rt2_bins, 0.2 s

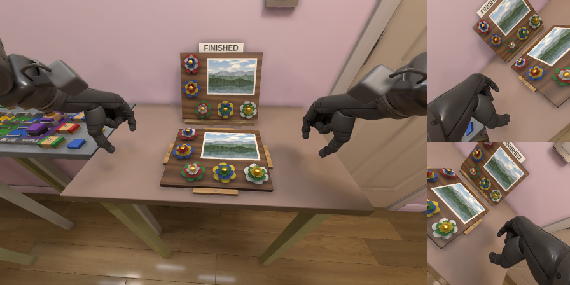R 492 -200 939, 0 0 -100, 97 24 0, 25, tips 15 19 124, 15 75 126, 6 43 74, -10 40 66, -21 39 60. L 495 234 941, 0 -1 -100, -98 20 0, 40, tips 15 -9 124, 15 -84 125, 6 -44 74, -10 -40 66, -22 -39 59. Base. Head 3 26. Camera 239 5 1169, 73 5 -68, 5 -100 -1

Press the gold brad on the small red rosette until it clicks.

0 128 128 128 128 128 128 188 128 128 128 128 128 128 128 128 128 128 128 128 128 128 128 129 131 128 128 129 126 149 128 128 128 128 128 128 128 128 128 128 128 128 128 128 128 128 128 128 128 128
